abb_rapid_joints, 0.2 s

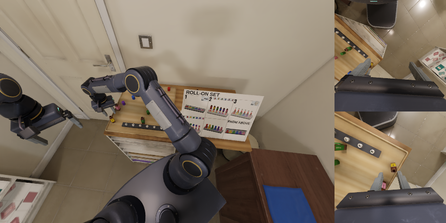R joints -19 65 6 58 -26 67 45, 589 7 109, 0 0 -100, 19 98 0, 40. L joints -16 13 4 95 -20 80 25, 413 168 324, 0 0 -100, 0 100 0, 110. Torso joints 587. Base. Head -35 55. Camera 32 -40 739, 47 -33 -82, -58 -82 0
T_ROB_R: MoveAbsJ [-18.8,65.3,6.4,57.9,-26.5,67.3,45.4], vmax, fine, tool0;
T_ROB_R: g_MoveTo 39.7;
T_ROB_L: MoveAbsJ [-15.8,12.8,4.0,95.4,-20.1,79.6,24.7], vmax, fine, tool0;
T_ROB_L: g_MoveTo 110.0;
Set_torso [586.5];
Set_base [0.0,0.0,0.0];
Set_head [-35.2,55.1];

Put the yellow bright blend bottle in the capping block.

T_ROB_R: MoveAbsJ [-19.5,67.5,6.6,55.6,-26.5,67.3,44.8], vmax, fine, tool0;
